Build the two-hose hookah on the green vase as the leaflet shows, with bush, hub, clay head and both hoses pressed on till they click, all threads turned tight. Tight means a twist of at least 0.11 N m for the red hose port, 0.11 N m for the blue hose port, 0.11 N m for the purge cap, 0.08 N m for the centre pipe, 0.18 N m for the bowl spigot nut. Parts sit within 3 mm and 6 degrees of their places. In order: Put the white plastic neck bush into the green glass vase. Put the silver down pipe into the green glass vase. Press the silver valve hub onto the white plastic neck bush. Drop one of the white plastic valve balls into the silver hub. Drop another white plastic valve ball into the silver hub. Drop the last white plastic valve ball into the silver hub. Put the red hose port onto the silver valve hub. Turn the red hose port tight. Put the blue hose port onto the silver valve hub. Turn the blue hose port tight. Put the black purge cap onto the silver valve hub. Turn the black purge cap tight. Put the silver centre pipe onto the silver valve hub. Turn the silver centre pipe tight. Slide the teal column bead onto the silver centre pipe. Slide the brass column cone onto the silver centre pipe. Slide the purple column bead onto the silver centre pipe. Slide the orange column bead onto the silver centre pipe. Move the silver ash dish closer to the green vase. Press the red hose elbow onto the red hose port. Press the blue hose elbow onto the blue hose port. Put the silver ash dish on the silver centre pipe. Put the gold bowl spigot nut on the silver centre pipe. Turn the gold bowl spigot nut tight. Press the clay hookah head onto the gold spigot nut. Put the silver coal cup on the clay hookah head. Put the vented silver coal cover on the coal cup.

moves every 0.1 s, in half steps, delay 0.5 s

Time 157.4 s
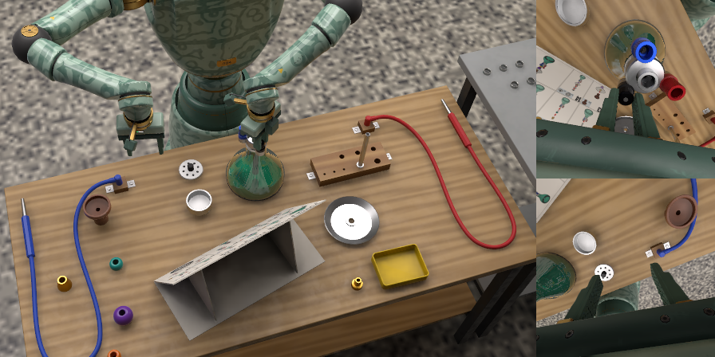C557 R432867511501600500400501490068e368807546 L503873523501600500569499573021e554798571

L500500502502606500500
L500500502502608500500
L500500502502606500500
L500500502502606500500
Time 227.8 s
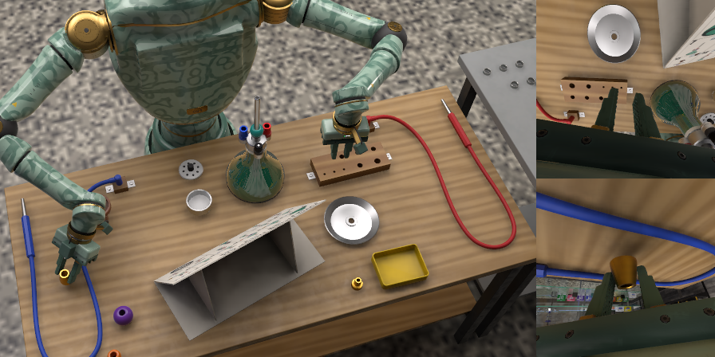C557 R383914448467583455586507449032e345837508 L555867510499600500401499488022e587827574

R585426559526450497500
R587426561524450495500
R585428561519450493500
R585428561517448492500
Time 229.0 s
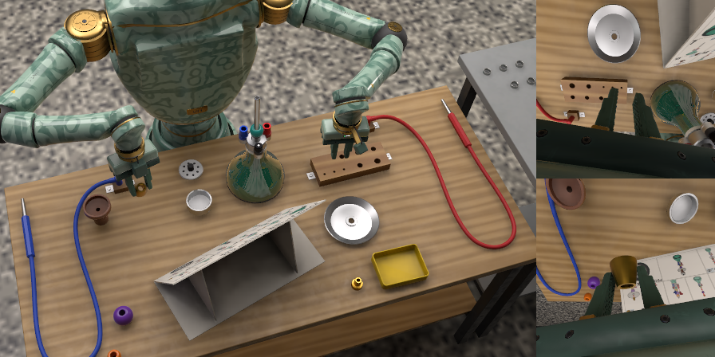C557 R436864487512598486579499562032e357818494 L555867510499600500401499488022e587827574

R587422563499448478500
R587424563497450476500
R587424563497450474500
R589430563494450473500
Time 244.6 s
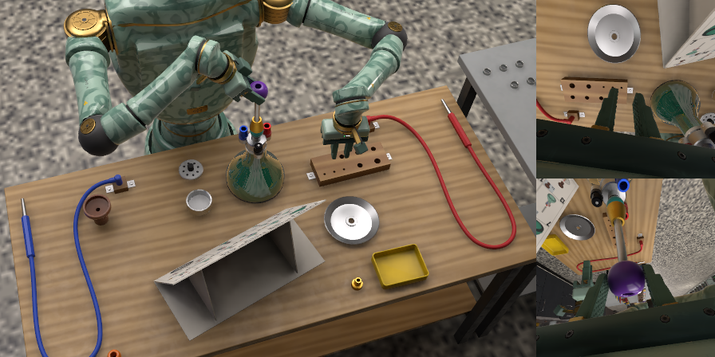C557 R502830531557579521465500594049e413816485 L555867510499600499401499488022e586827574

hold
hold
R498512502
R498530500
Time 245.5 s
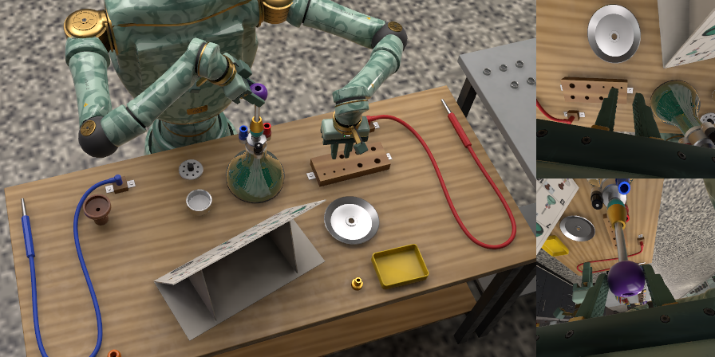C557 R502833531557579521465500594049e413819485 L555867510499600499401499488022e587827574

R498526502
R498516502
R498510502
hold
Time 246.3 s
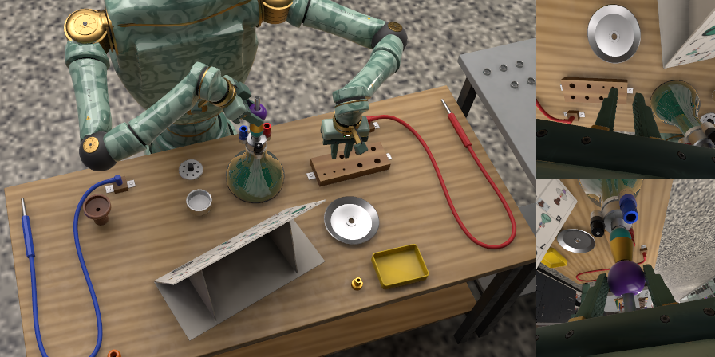C557 R502851531557579521465500594049e410833487 L555867510499600499401499488022e587827574

hold
R498496500
R492488497
R481476494
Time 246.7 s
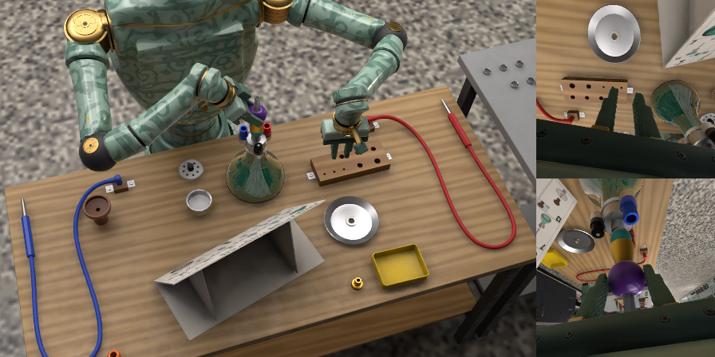C557 R502851531558579521465501594059e411833487 L555867510499600499401499488022e587827574

R473462492
R464450487500502502500
R450444472503512508500
R435444454504524514503
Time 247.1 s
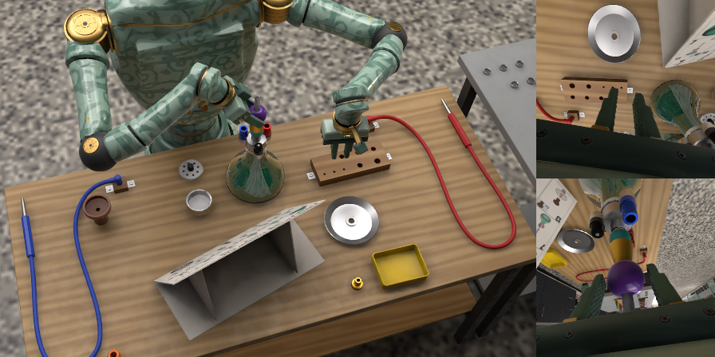C557 R501850531557579521465501594058e410833487 L555867510499600499401499488022e586827574

R426464429502534516500
R423488407502536516500
R426512395502536516500
R429530390502536516500
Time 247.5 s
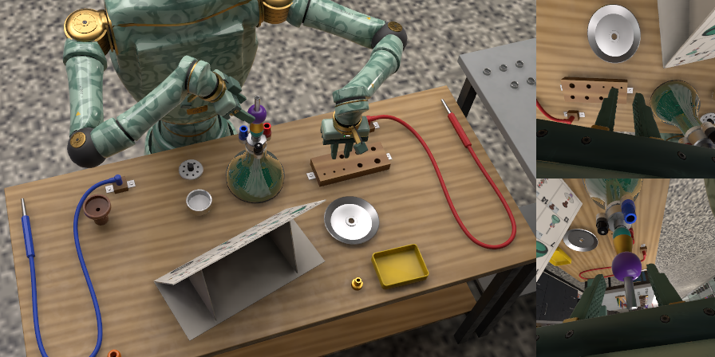C557 R493840527556580519469499595058e402823484 L555867510499600499401499488022e587827574

R433542392502536514500
R437548391500538512500
R439550391497538510500
R437554393497536510500
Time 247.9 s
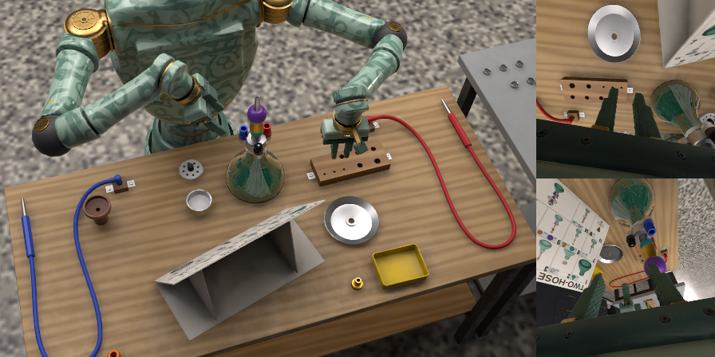C557 R477837508550586507495495600061e384815485 L555867510499600499401499488022e587827574

R440556395497536508500
R439556393495538507500
R440556395495538507500
R440558395495538505500
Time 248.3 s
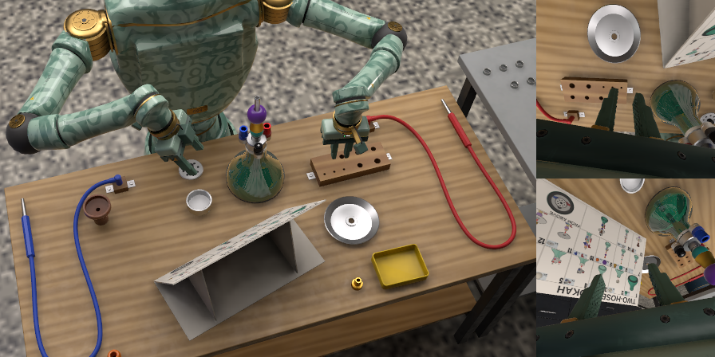C557 R465845487544590496519495598061e373817487 L555867510499600499401499488022e587827574

R442558395492538503500
R442558395492538503500
R442558395492538501500
R442558395490538499500
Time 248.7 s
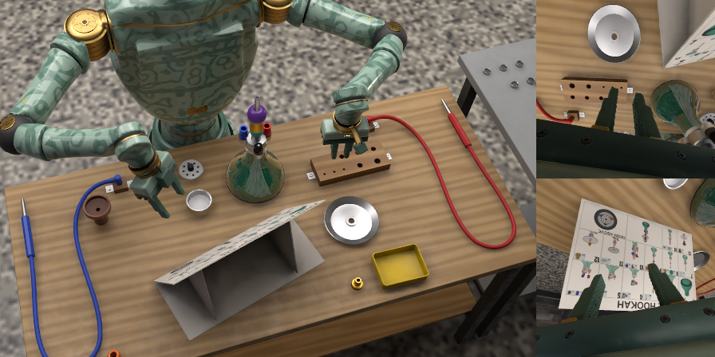C557 R451859460535592482549499587061e364824491 L555867510499600499401499488022e587827574

R442558397488536500500
R442558397488536498500
R444564400487538496500
R447576408485538494500
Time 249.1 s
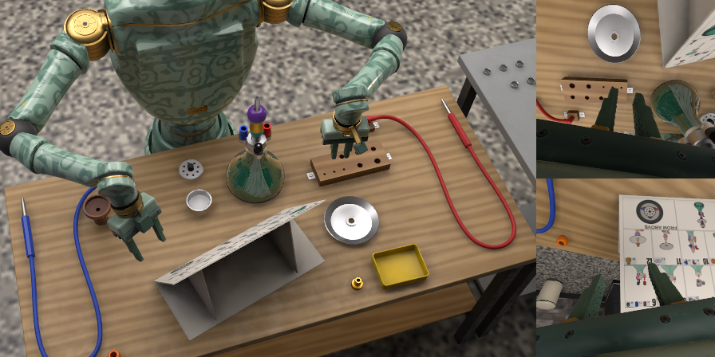C557 R440870440528592471569502573061e363828493 L555867510499600499401499488022e587827574

R453590419483540492500
R461598433483540492500
R472596453485534492500
R482590472485528494500
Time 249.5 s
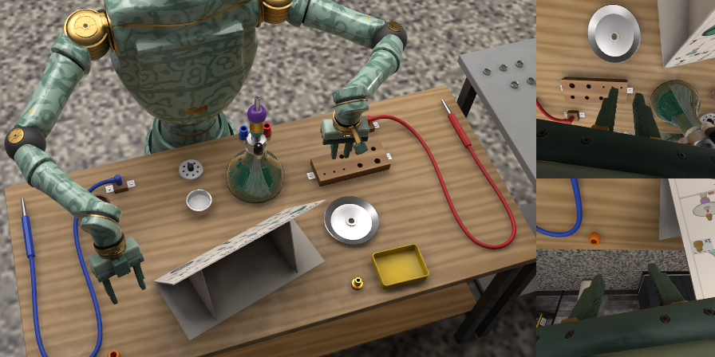C557 R427884414519588457588505548061e369836492 L555867510499600499401499488022e587827574

R490568487489520495500
R496542497494512497500
R498518500496506499500
hold
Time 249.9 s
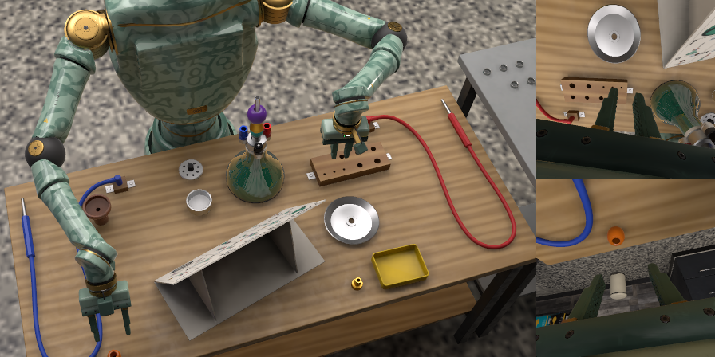C557 R419905398510582444598502521061e379845492 L555867510499600499401499488022e587827574

R500502502
hold
hold
hold
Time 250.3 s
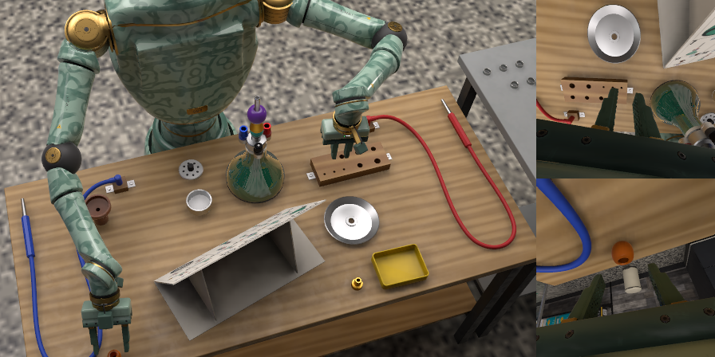C557 R417915396506579440599500510061e385849492 L555867510499600499401499488022e587827574

R502512502
R502526502
R500536500
R500536500498500500500
R500526502
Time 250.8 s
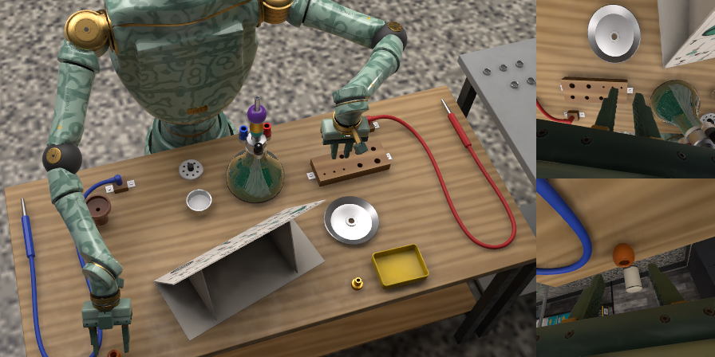C557 R417915396506579439600500510061e385850493 L555867510499600500401499488022e586827574

R500514502
hold
R500500500500500500495
hold
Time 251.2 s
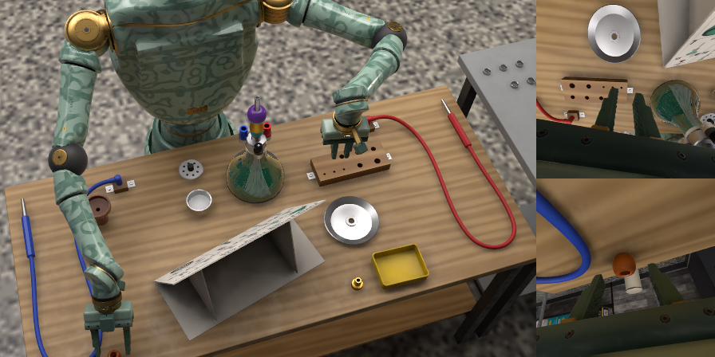C557 R418922396506579439600500510061e391852493 L555867510499600500401499488022e587827574

hold
R500498500500500500495
hold
R500498502500500500495
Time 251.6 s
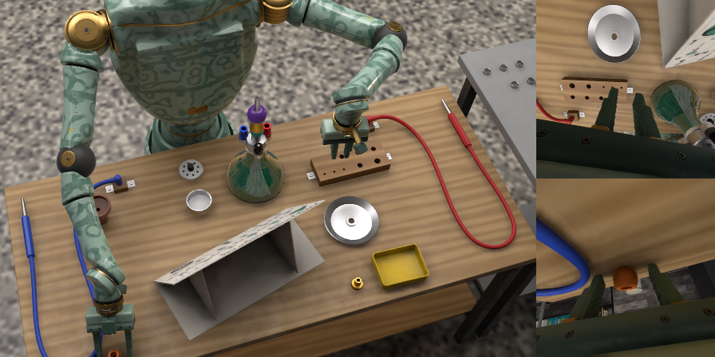C557 R418925396506579438600500510061e393853493 L555867510499600499401499488022e587827574

hold
R498498500500500500495
R500500500
R502498500500500500495
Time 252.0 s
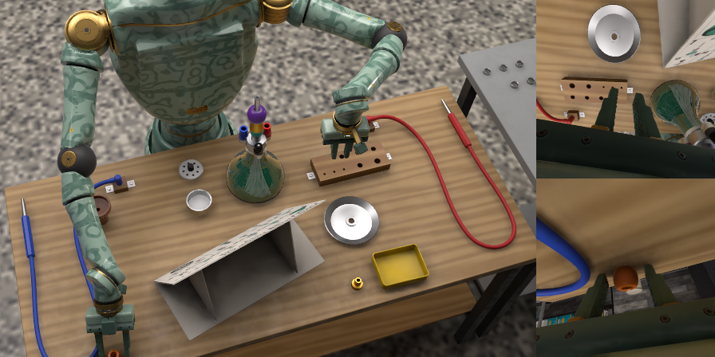C557 R418925396506579439600500510051e393853493 L555867510499600499401499488022e586827574

R500498502
R498498502500500500495
R498500500
R500500500500500500495
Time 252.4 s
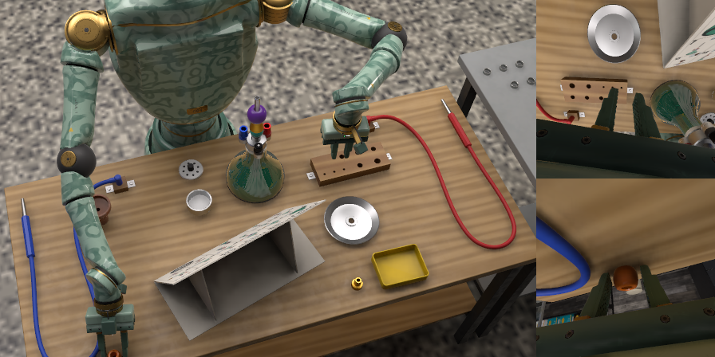C557 R418925396506579439600500510041e393853493 L555867510499600499401499488022e586827574

hold
hold
R500498502
R498488502
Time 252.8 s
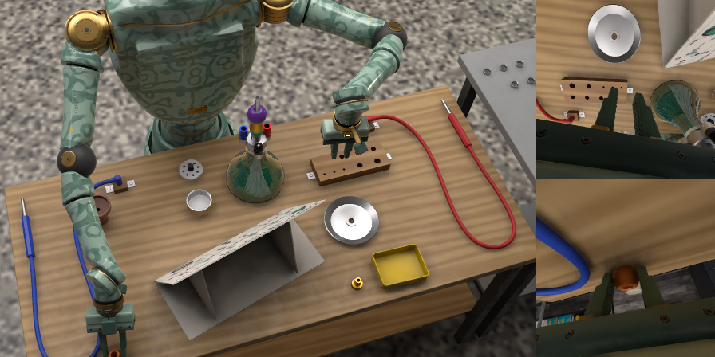C557 R418925396506579439600500510033e393853493 L555867510499600499401499488022e586827574

R497472504
R494448517
R490430534
R484414548500500500500
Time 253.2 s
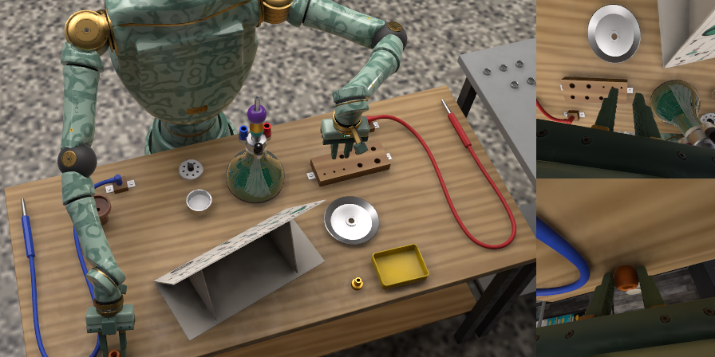C557 R418925396506579439600500510033e393853493 L555867510499600499401499488022e586827574

R484408559500500500500
R484414559e418464519
R485430550
R488452534
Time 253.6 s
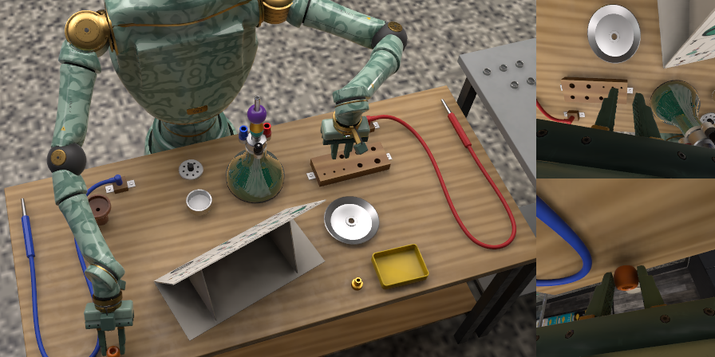C557 R417916399506579439600500510033e378850495 L555867510499600500401499488022e587827574

R495470521
R497484510
hold
hold
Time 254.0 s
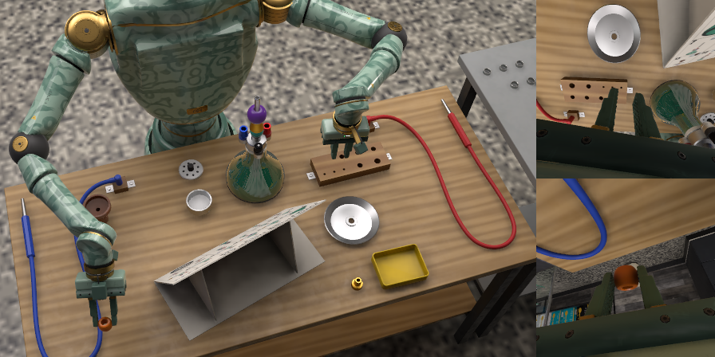C557 R413898412506578438600501510033e360844499 L555867510499600500401499488022e587827574

hold
hold
B497503500
B492510500
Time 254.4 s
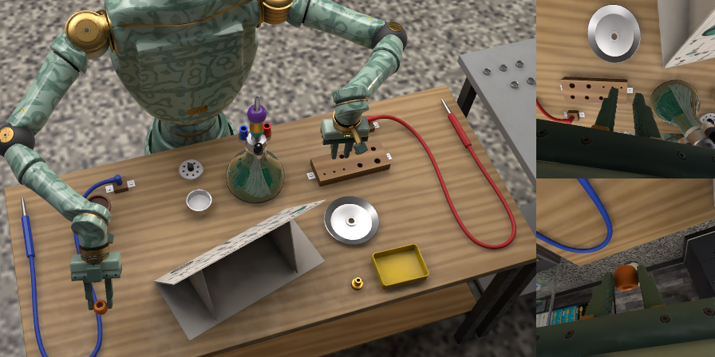C557 R412892416506579439600500510033e357842500 L555867510499600499401499488022e587827574

B487517501
B481523501
B476528501
B473532501
B471535501
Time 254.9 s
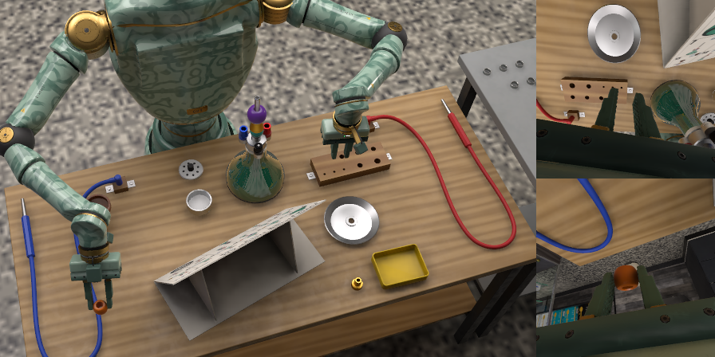C557 R412893416506579439600500510033e358842502 L555867511499600500401499488022e588827576

B469538501
B468539501
B469538501
B471535501
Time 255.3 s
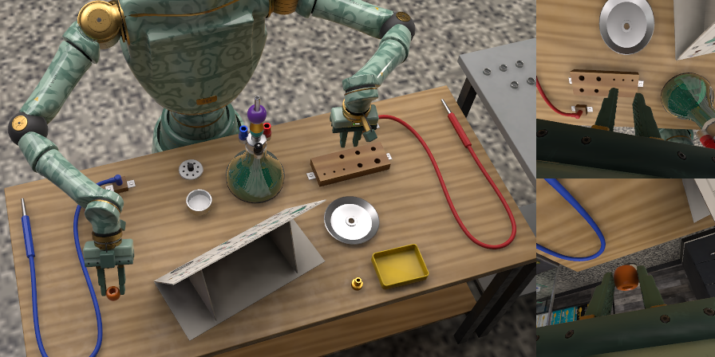C557 R421892428506579439599500510033e367842515 L564867523499600500401499487022e597827590

B473532501
B477528501
B482523500
B487516500
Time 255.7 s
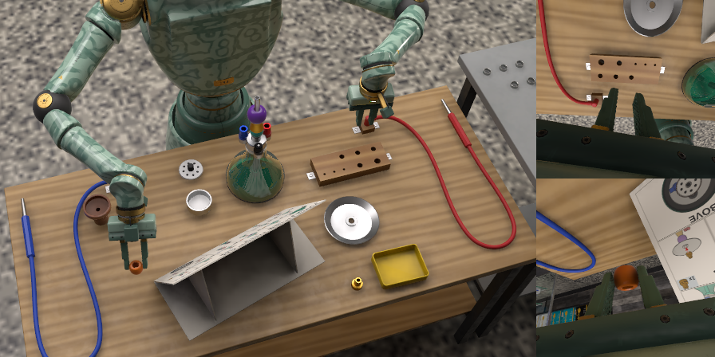C557 R434892447506579439599500511033e380842533 L576867542499600499401499487022e609827608

B492509500
hold
hold
hold
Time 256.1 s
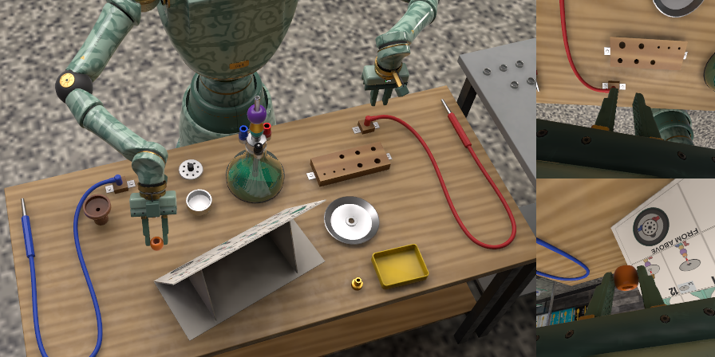C557 R444892461506579439599500511033e389842546 L586867557499600499401499487022e618827622

hold
hold
hold
hold
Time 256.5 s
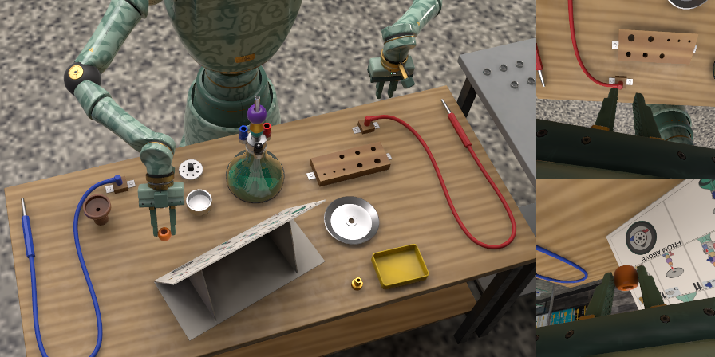C557 R446892465506579439599500511033e390842549 L588867560499600499401499487022e619827625

R505490509
R513478521
R523458535
R532442550
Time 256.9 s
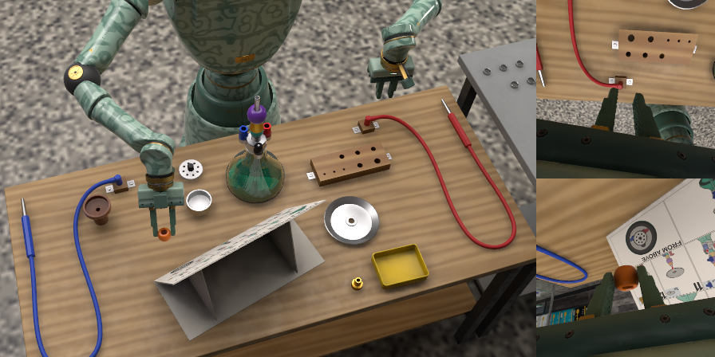C557 R446892465506579439599500511033e390842549 L588867560499600499401499487022e619827625

R542428565
R548418575
R548414577
R550414576
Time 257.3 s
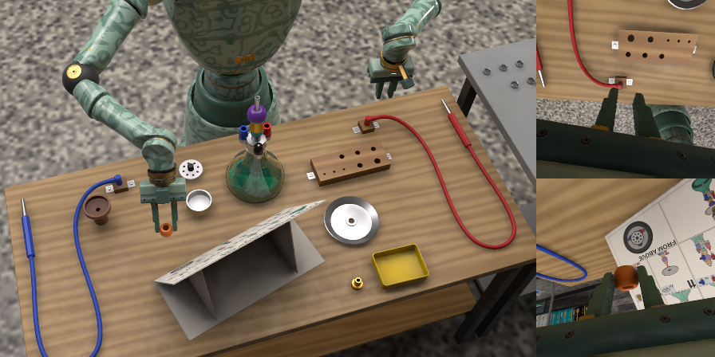C557 R449887469506579439599500511033e389840549 L588867560499600500401499487022e619827625

R552412576
R552412578500502498500
R550414578
R550416578
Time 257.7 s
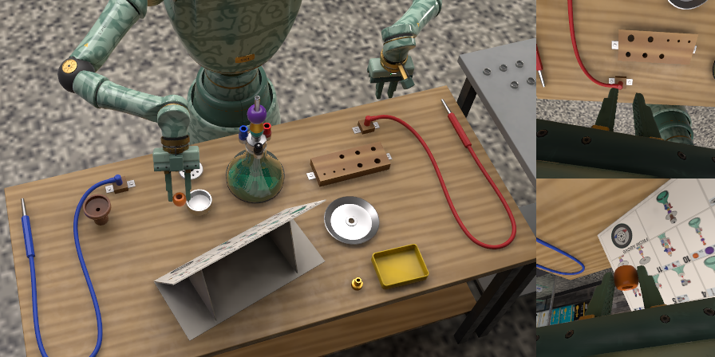C557 R458870485506579438599500511033e388835548 L588867560499600500401499487022e619827625

R554418580
R556422582
R559426587502500500500
R562432591
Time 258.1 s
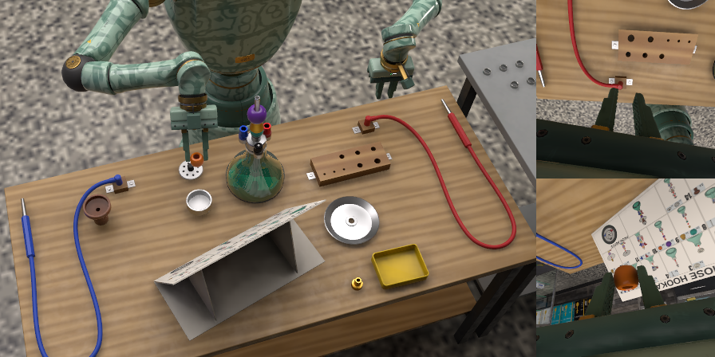C557 R469851502507578438599500510033e395826542 L588867560499600500401499487022e619827625

R566444595
R568458594
R567472584
R563486567
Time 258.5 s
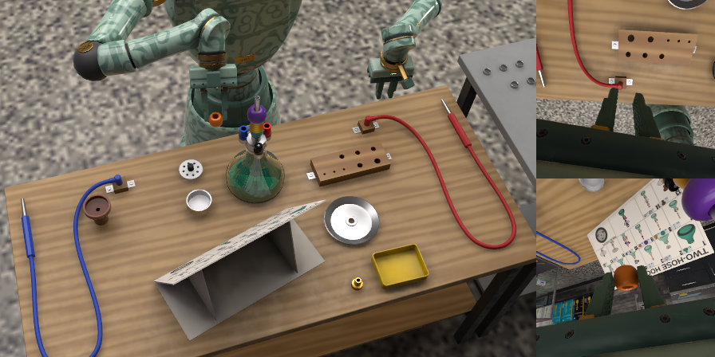C557 R480834520506578438599500510033e408805537 L588867560499600500401499487022e619827625

R544500529
R522508497
R507508491
hold
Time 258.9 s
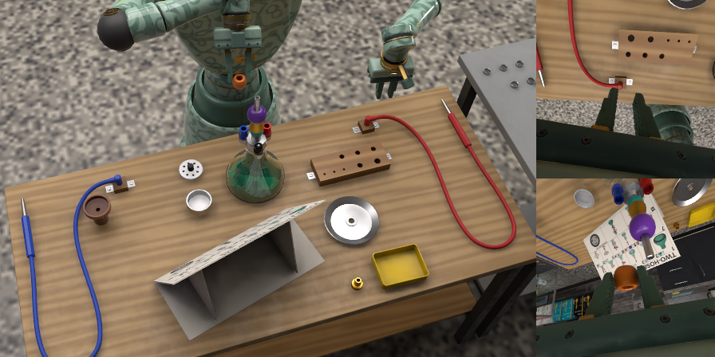C557 R495825540505578438600501510033e427782540 L588867560499600500401499487022e619827625

hold
hold
hold
hold
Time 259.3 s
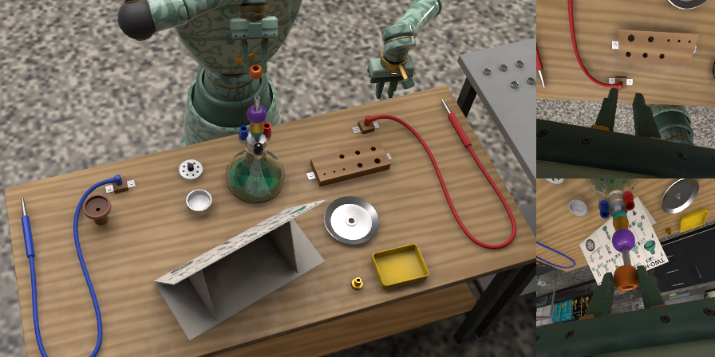C557 R501826542506579439600501510033e434781541 L588867560499600500401499487022e619827625

R501502488
R503504471
R503508455500500498500
R502510449e485548480
R499508462e492540485
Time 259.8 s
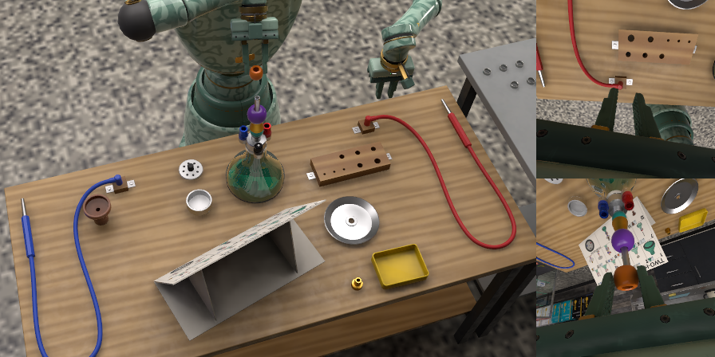C557 R501826542506579439600500510033e434781541 L588867560499600499401499487022e619827625

R500508480
R501508494
R500508500
R500510500
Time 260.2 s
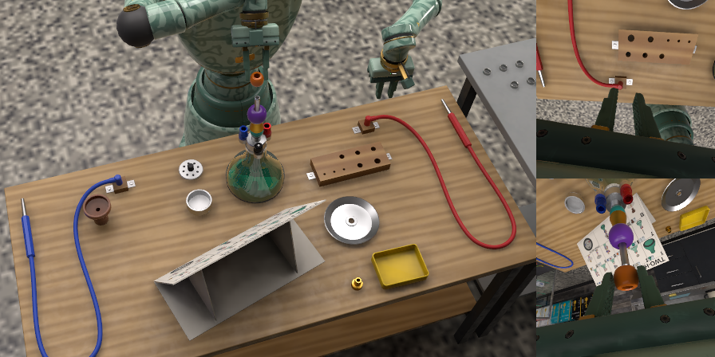C557 R502827535506579439600500510033e432789538 L588867560499600499401499487022e619827625

R500510500
R498508502
R498506502
R500506502
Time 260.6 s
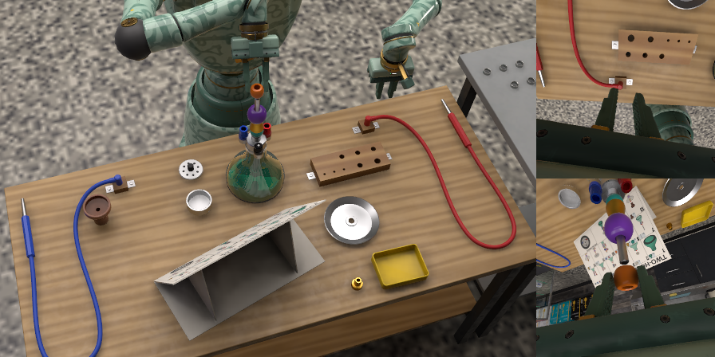C557 R502829531507579439599499510033e432792536 L588867560499600499401499487022e619827625

R500506502
hold
hold
hold
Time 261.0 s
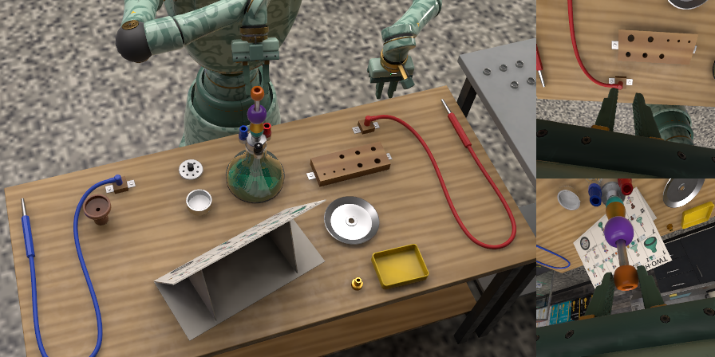C557 R502831531507579439599499510033e432794536 L588867560499600499401499487022e619827625

R500510500
R500522500
R500528500
R500530500
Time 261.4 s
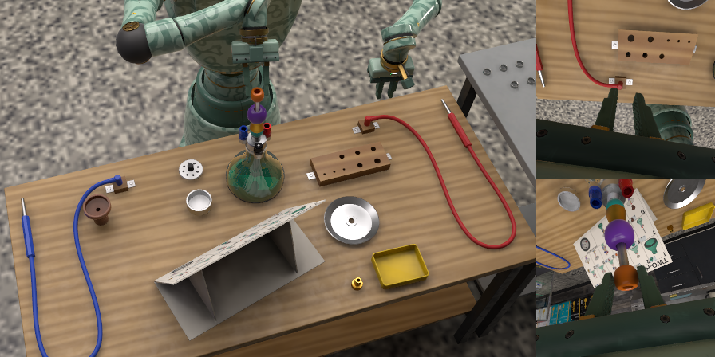C557 R502833531507579439599500510033e432794536 L588867560499600499401499487022e619827625

R498528502
R498522502
R500514502
R500506500
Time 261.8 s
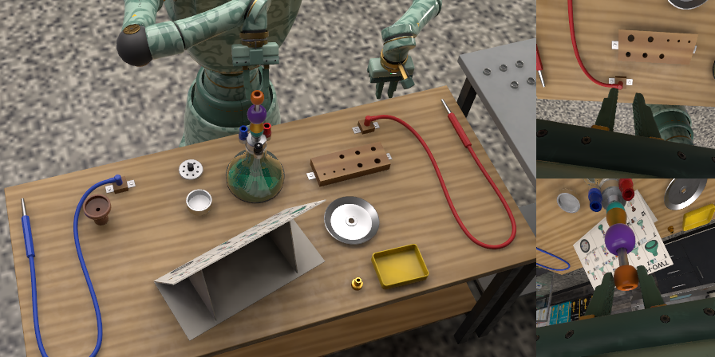C557 R502837531507579439599499510033e432797535 L588867560499600499401499487022e619827625

hold
R498500500
hold
R500500502
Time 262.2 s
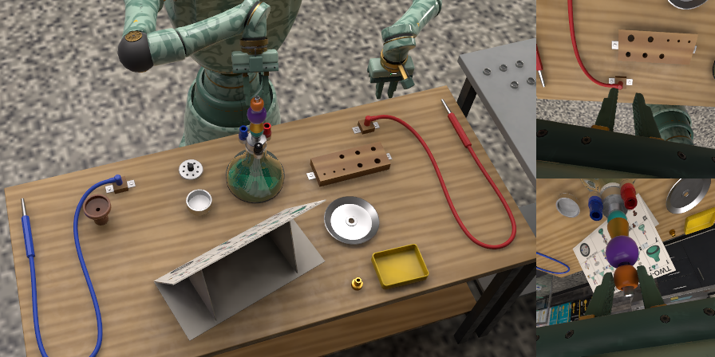C557 R502842531507579439599499510033e432800534 L588867560499600499401499487022e619827625

R500500502500500500510
hold
R498498502
R499490506
R498482514
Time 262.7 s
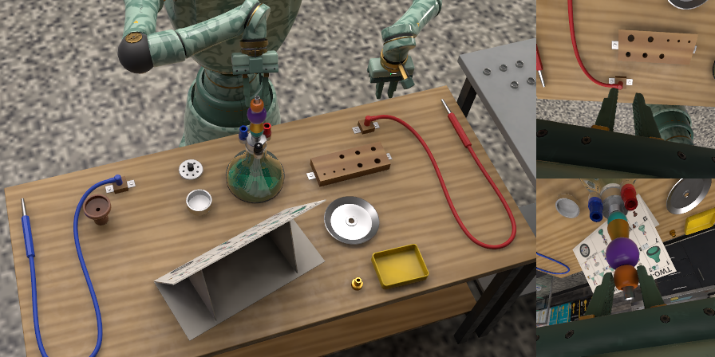C557 R502842531507579439599499510033e432801534 L588867560499600499401499487022e619827625

R497470525500498500500
R499460526500492500500e499474506
R506450513498468500500e477510497
R509446495498446500500e460552489
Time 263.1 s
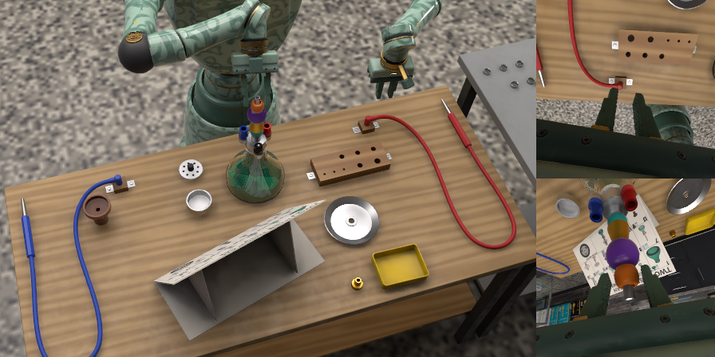C557 R502842531507579439599499510043e432801534 L588867560499600500401499487022e619827625

R508450483496442500500e460574487
R505454479496448499500e471574492
R506466485496462499500
R503480492498476500500
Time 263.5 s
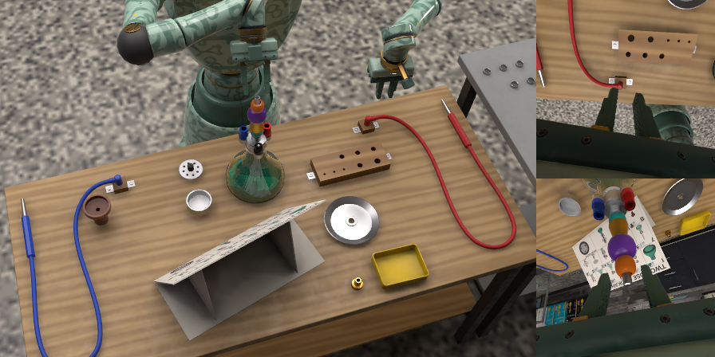C557 R502833536514578439598500522043e430796535 L588867560499600499401499487022e619827625

R501490496498488500500
hold
hold
hold
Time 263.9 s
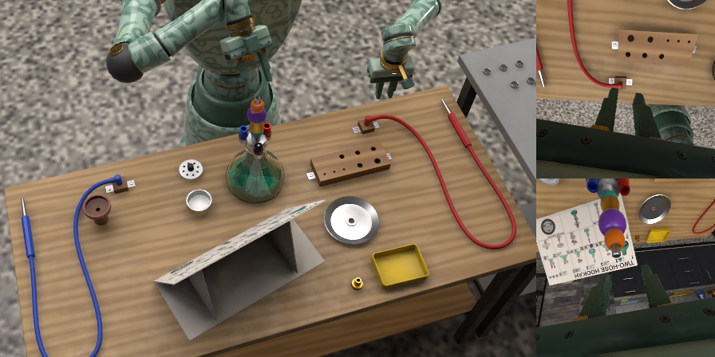C557 R504823532536577448582500557043e424810533 L588867560499600499401499487022e619827625

hold
R500500502
hold
hold
hold
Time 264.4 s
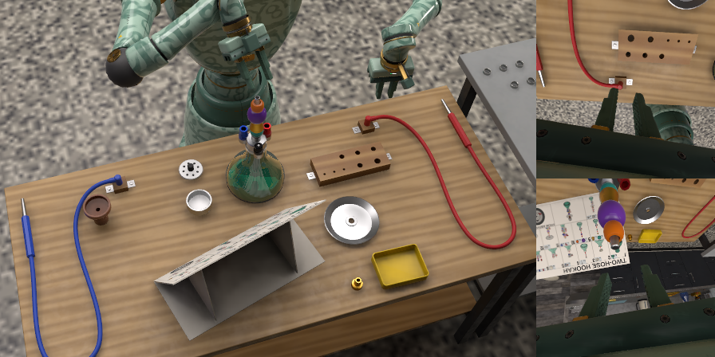C557 R504822532539577449579500561043e423812533 L588867560499600499401499487022e619827625

B501498500
B504493500
B509485500
B514478500
B518472500
B520468500
B521466500
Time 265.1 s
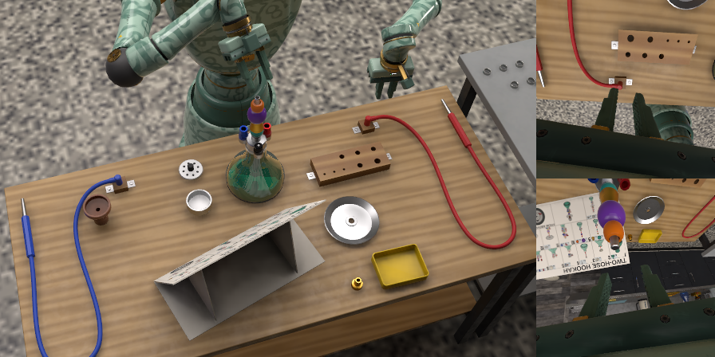C557 R504822531539576449579500561043e423812532 L587867559499600499401499487022e618827623

B521465500
B520467500
B518471500
R502498504 B515476500
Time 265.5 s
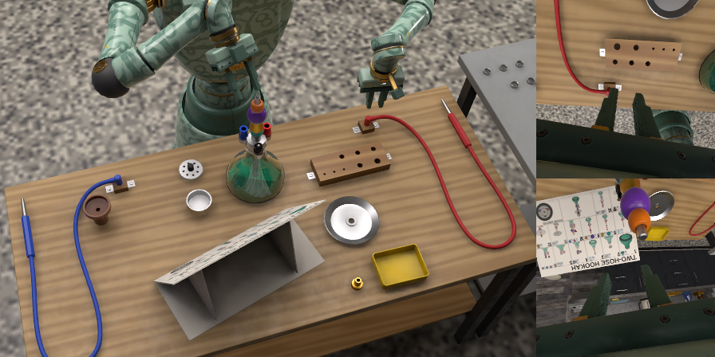C557 R494822520539577449579500561043e413812521 L578867548499600499401499487022e609827613

B510484500
B505492500
hold
hold
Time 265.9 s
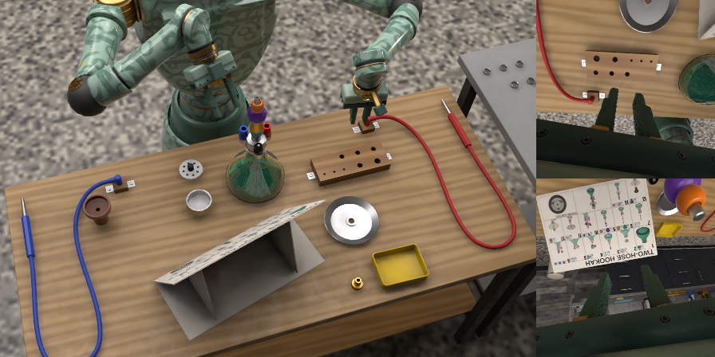C557 R483822507539577449579500561043e402812508 L566867535499600500401499487022e598827600

hold
hold
L501508494498498500528
L502522484
